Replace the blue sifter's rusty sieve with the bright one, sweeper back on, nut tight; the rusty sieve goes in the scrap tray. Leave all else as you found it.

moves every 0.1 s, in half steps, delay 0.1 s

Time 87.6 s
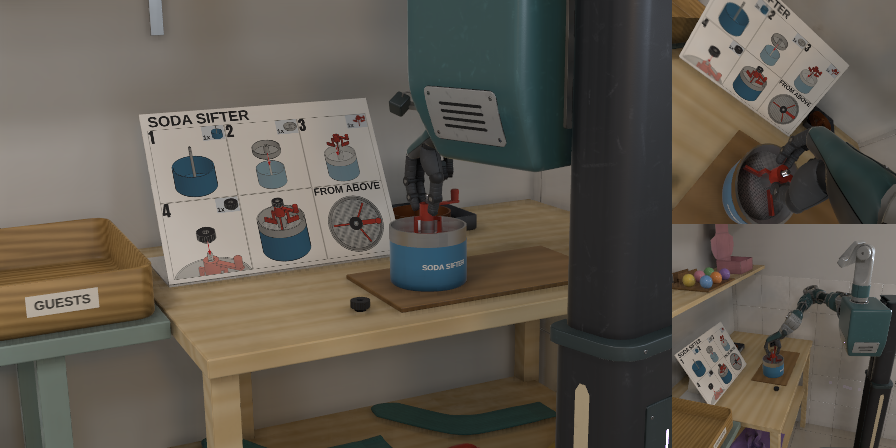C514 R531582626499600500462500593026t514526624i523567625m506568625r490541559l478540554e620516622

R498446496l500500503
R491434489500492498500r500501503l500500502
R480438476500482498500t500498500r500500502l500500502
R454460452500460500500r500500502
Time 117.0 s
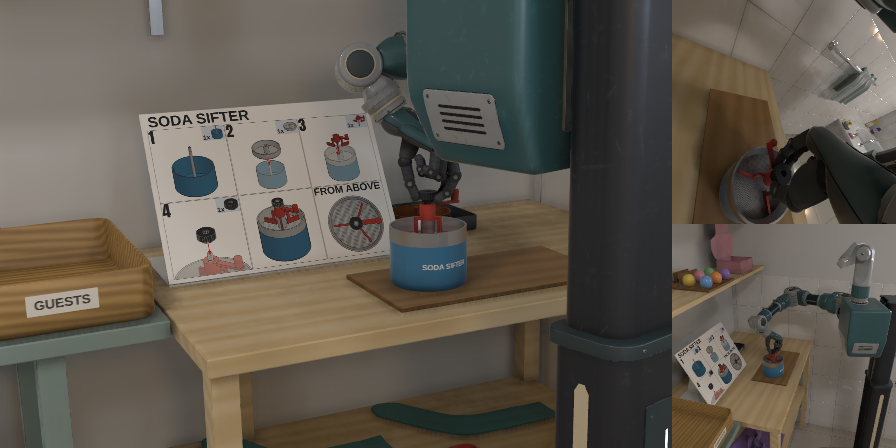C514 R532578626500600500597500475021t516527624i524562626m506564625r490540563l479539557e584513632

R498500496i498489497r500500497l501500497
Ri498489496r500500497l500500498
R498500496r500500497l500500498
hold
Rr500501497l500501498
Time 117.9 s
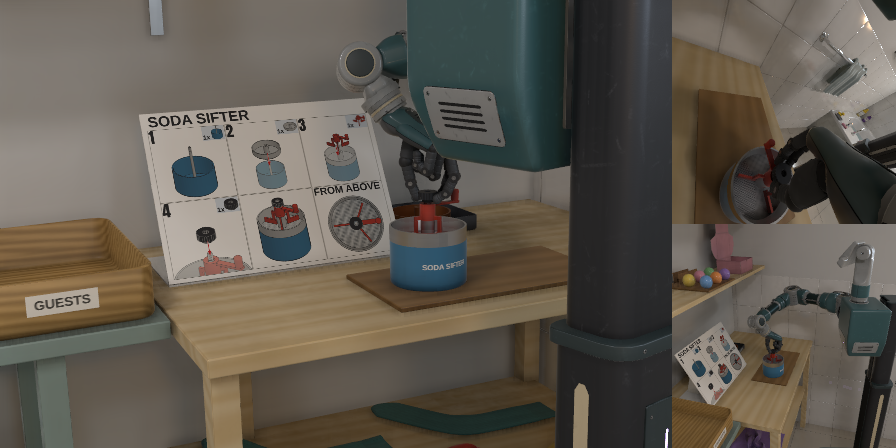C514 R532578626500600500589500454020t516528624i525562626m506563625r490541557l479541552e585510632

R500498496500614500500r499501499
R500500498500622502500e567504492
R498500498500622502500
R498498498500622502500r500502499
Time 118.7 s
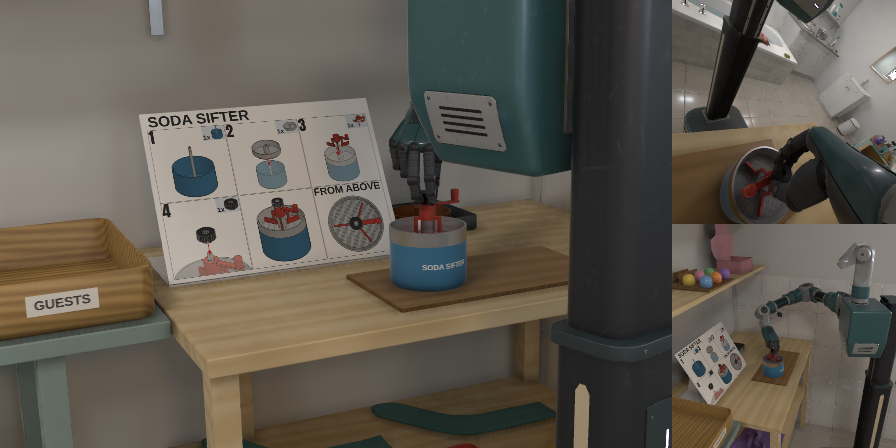C514 R532578625501600499443500418020t516528624i525562626m506564625r490543556l478542551e618512624

R500498500502616500500
R500498500502600500500
R500498500502586502500
R500498500502580502500
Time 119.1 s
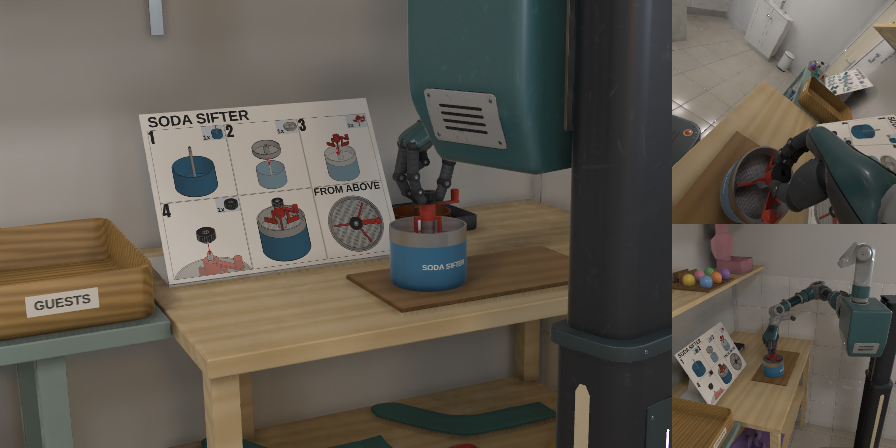C514 R532578625500600499403500477020t516528624i525562626m506564625r490543556l478542551e631510615

R500500500502576500500
R500500498502572498500i496484494m500487494
R500500498502572498500
R500500498502576498500e497498506
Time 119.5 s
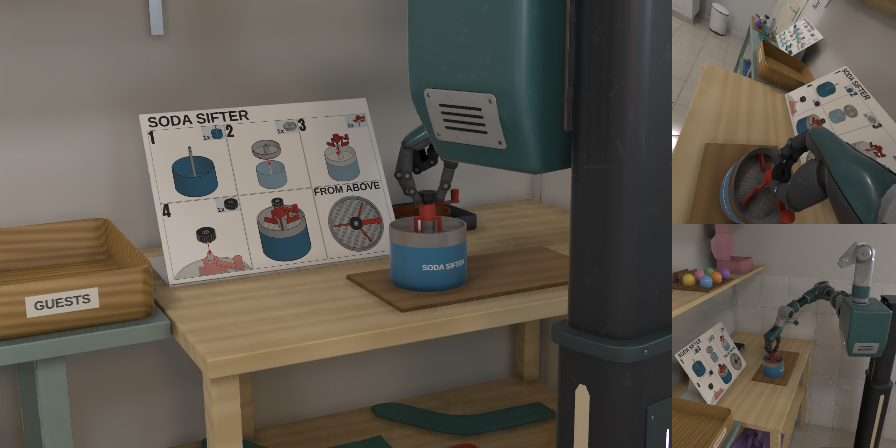C514 R532578625500600499404500529020t516528624i524562626m506564625r490543556l478542551e635511613

R502500498500578498500
R500500498500582498500
R500500498500592498500
R500500498502604498500e419506555
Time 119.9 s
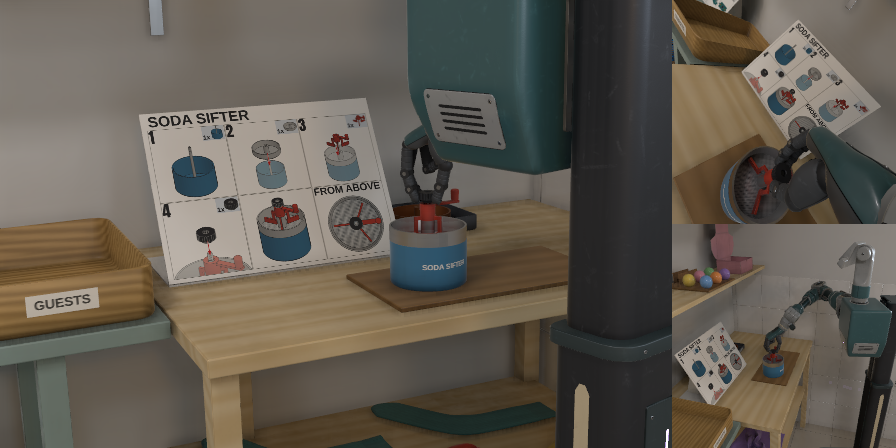C514 R532578626500600499437501577020t516528624i524562626m507563625r490543556l478542551e628512618

R502500498500614498500
R502500498500620498500
R500500498500622498500
R500500496500622496500e382514535
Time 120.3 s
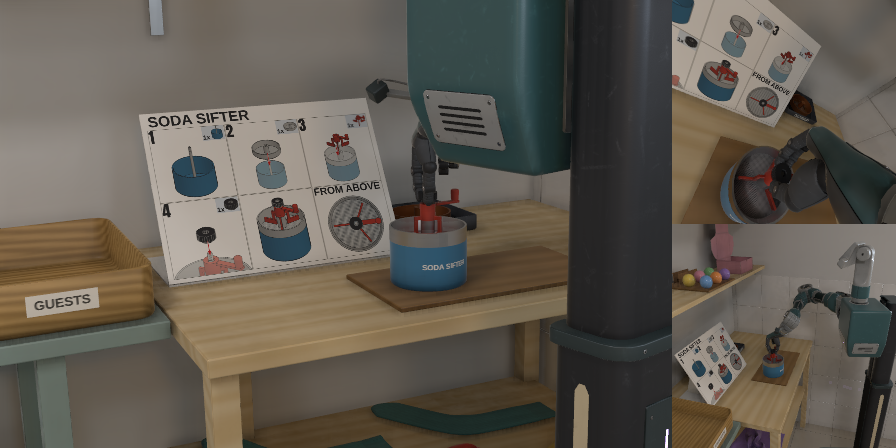C514 R532578626499600500514501599020t516528624i524561626m507563625r490543556l478542551e605515628

R501500494500606496500e401484525
R501500494500582498500t502523492i498486495m499489496e428460515
R503498494500550498500t501511497i499494498m500495498e459460508
R502498496498524498500t500499500i499500500m501500500
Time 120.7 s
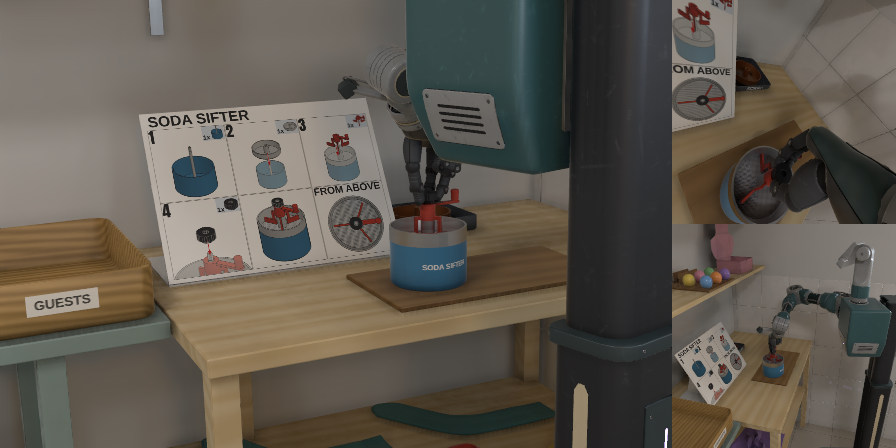C514 R532578626500600501567500574020t516527624i524562626m506564625r490543556l478542551e589510632

R500500496498504500500t500499500i499501500m500501500e496484502
R500500496500494500500t500499500i500501500m500501500e500480500
R500500496500476500500t500498500i500502500m500502500e512480499
R498500496500452500500t500497500i500503500m500504500
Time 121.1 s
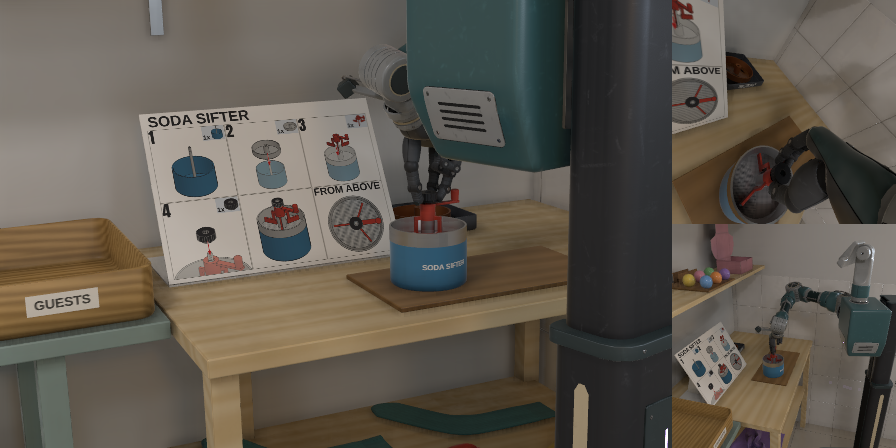C514 R532578626500600500564500577025t517525625i524565626m507566625r490543556l478542551e589507632

R500498498500422500500t499493500i499510499m500507500r500498504l500499504
R500498498500398500500t499496500i499509499l500499503
R500498498500384500500t499499500i500505499m500503500r500498507l501498506
R500498496500378502500r500500504l500499503
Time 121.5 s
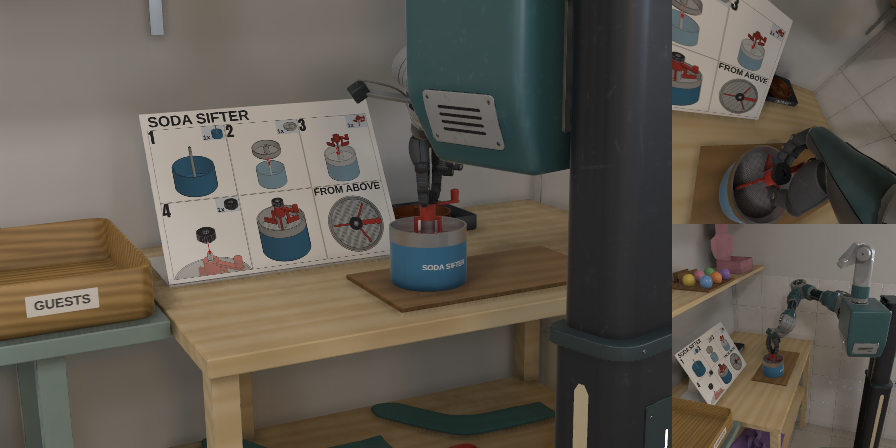C514 R532578626501600499504500600038t516520625i523574625m507572625r490541560l478540555e604505629

R500498498500382502500i501498500r500500504l500500503e638500442
R500498496500388502500r500500502l500500502
R498496498502396502500i500499500r500500502
R498498498502410504500r500500502
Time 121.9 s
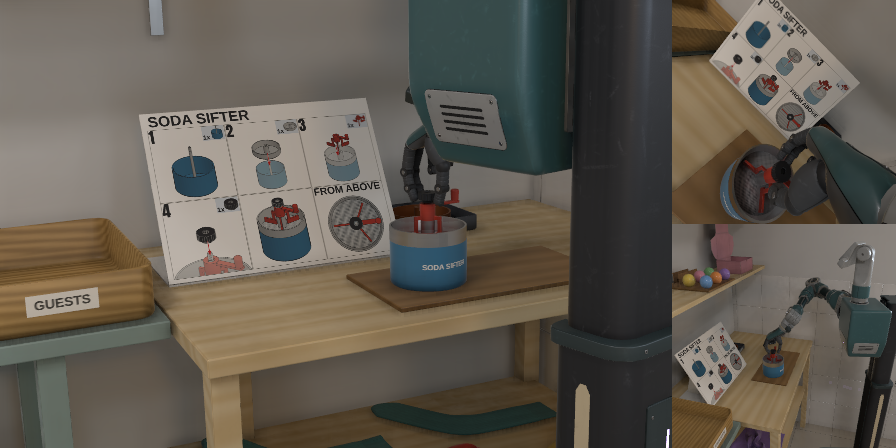C514 R532578625502600500431501573036t516521625i524572625m507572625r490541564l478540558e628506618

R498498500500420504500l501500501
R500498500500424502500r500499501
R500498500500428502500r500499501
R500498500500430502500
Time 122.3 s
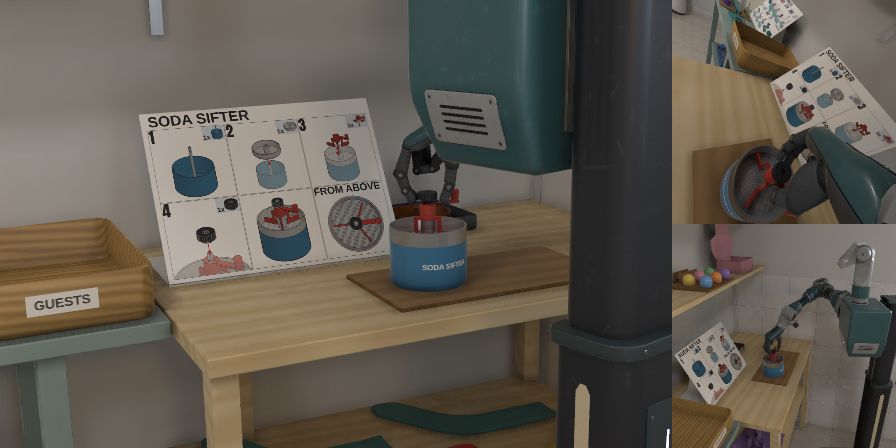C514 R532578625501600500403501526036t516521625i524572625m507572625r490540566l479540559e634506614

R500498500500432502500
R498498500500428502500
R498498496500424502500
R498498496500422502500
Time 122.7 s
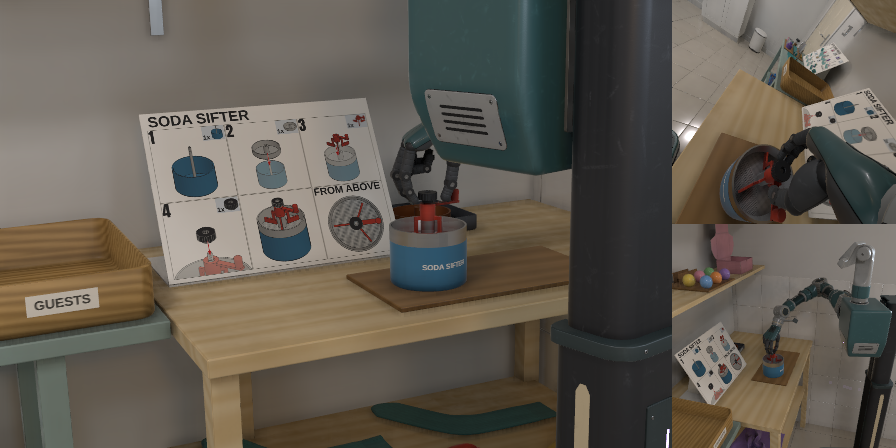C514 R532578626500600500403500476036t516521625i524572625m507572625r490540566l479540559e630506616

R500500496500410500500
R500500496500394500500
R498498496500382500500
R498498496500378500500
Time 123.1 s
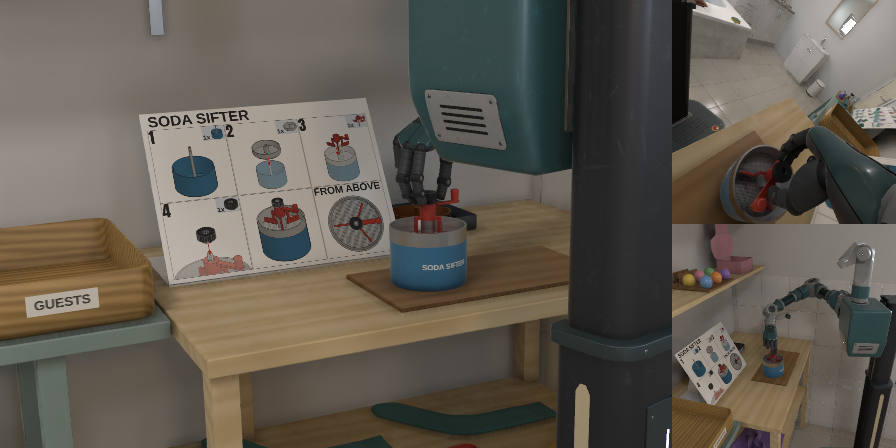C514 R532578626500600500443500418036t516521625i524572625m507572625r490540566l479540559e617506624

R500500496500376500500e394502540
R500500496500376498500
R500500498502378498500e399494525
R500500498502378498500
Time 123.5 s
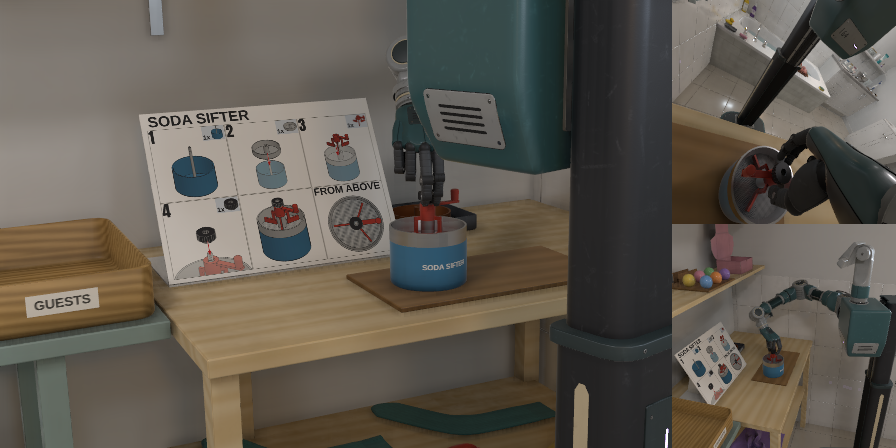C514 R532578625499600499525500403036t516521625i524572625m507572625r490540566l479540559e597506631

R502500498502378498500e421490511
R502500498502378498500t499501500m499499500
R502498498502392498500t499506500i500496500m499495500e454482502
R500500498502416500500m500495500
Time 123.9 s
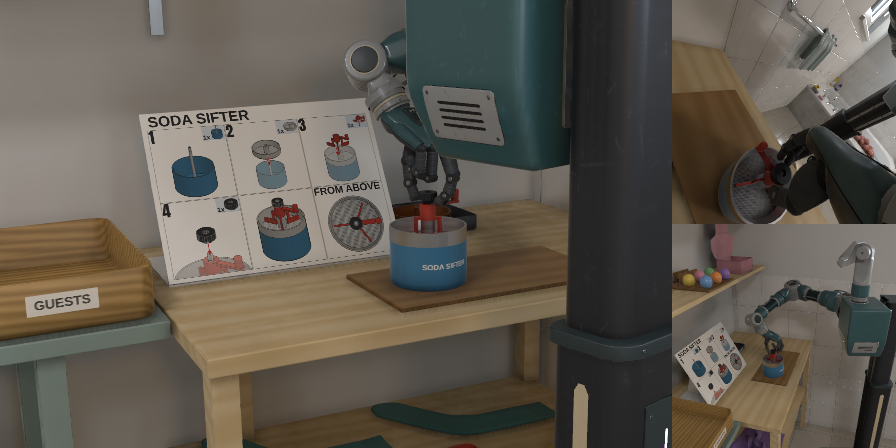C514 R532578625500600499588500453033t515523625i524571625m506571625r490540566l479540559e583504632

R500498500502446500500t500505500i500496500m500495500
R500498498502476498500t500500499i500496500m500495500
Rt500499500i500496500m500495500
Ri500495500m500495500
